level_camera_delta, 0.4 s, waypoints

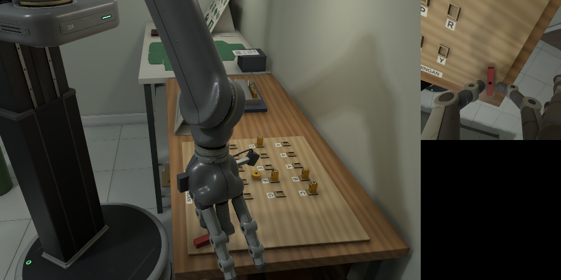R 3 504 483, 0 100 0, 47 0 -88, 23, tips 0 -25 175, 30 124 157, 0 22 178, -30 125 157. Base. Camera 1372, 0 53 85, 100 0 0

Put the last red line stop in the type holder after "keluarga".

R501513500500500500490t500505501i500500500m500495501r500500500 B500500500
